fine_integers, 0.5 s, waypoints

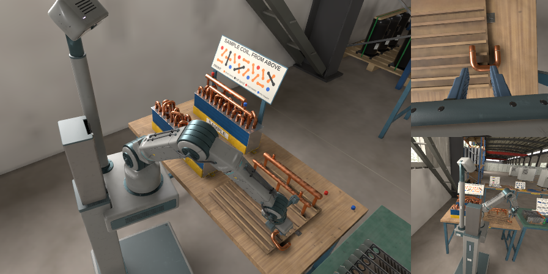R 461 -415 106, 36 8 -93, 21 -98 -1, 34. Base. Camera -142 -850 1097, 38 67 -64, 89 -45 6
46120,-41483,10621,-30248,-3142,-5781,3400,0,0,0

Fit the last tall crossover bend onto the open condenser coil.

45869,-39563,5750,-29272,-2640,-10431,3400,3,8,1
